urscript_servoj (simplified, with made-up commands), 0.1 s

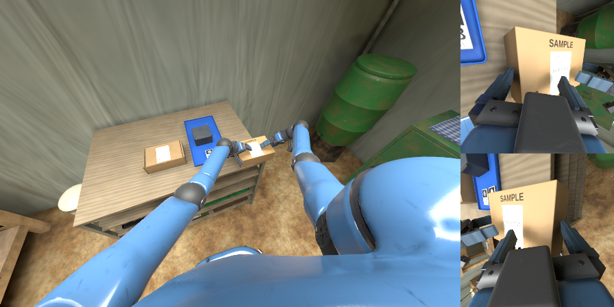R joints 35 47 34 40 -89 -45, 638 -429 879, 28 58 -77, 22 -82 -54, 94. L joints -36 48 33 23 -47 19, 636 -264 880, 30 -57 -77, -19 -82 54, 94. Torso joints 687. Base. Head -17 52. Camera 102 -22 1606, 59 -18 -79, -29 -96 0
right: servoj([0.6042, 0.8288, 0.5966, 0.6902, -1.5523, -0.7931])
right: rq_move(1)
left: servoj([-0.6238, 0.8419, 0.5768, 0.4066, -0.8197, 0.3316])
left: rq_move(0)
set_torso([0.687])
set_base([0.000, 0.000, 0.0000])
set_head([-0.2984, 0.9067])

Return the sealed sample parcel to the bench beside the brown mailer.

right: servoj([0.6045, 0.8278, 0.5985, 0.6901, -1.5535, -0.7924])
right: rq_move(9)
left: servoj([-0.6237, 0.8424, 0.5753, 0.4078, -0.8188, 0.3303])
set_base([0.000, 0.000, -0.0002])
